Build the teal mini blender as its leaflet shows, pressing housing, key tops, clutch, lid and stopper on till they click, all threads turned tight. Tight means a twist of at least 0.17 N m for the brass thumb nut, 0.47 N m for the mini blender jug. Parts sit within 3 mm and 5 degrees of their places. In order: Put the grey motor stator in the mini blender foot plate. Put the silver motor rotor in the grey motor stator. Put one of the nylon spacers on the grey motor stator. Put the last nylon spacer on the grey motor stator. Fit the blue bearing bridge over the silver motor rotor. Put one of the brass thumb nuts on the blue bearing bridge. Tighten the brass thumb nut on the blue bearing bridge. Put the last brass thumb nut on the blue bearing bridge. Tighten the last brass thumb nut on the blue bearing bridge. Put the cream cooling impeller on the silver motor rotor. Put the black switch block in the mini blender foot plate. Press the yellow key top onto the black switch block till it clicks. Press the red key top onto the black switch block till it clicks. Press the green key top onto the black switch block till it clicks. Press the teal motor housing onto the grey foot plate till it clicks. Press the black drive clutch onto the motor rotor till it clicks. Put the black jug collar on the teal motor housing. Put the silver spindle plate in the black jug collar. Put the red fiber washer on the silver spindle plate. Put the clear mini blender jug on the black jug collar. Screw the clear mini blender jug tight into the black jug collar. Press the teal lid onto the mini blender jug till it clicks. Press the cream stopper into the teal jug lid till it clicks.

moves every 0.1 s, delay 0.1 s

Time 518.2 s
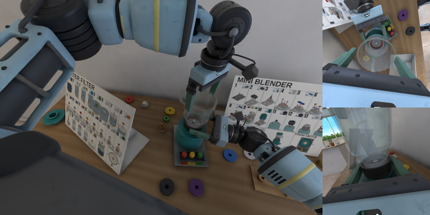C548 R532606324406500535535500594079e610592234 L534574325500600501429501430110e457519320 E522548

L500499500500456500495
L500500500500478500500
L500501500500495500495
hold
L500500500500501500495
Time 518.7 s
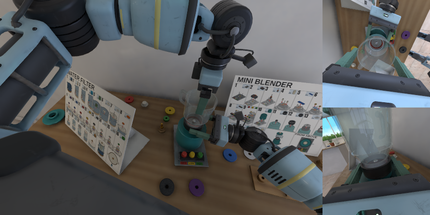C548 R532606324407500536536500593079e610593234 L534573325500600501471501404101e457517319 E522548

hold
L500500500500512500500
L500500500500535500500
L500500500500551500500
L500500500500556500500
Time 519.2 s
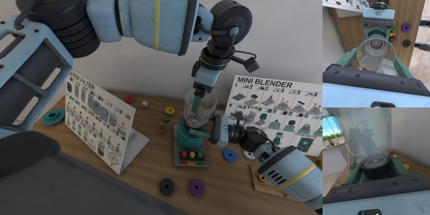C548 R532606324407500535535500593079e610593234 L534573325500600501433501425101e457519320 E522548

L500500500500556500500e500506502
L500500500500556500500
L500500500500556501500
L500500500500556501500
L500500500500556501500
